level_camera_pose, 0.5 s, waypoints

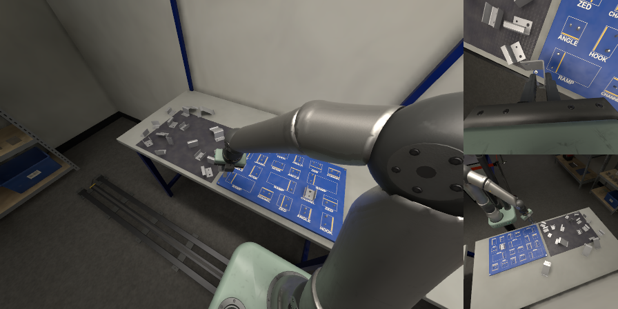R -23 534 371, -18 95 24, 98 19 -1, 15. Base. Camera 660, 0 77 64, 100 0 0
R494634343482595524598519499015 B500500500

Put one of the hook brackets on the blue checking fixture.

R540633323471592474593522472007
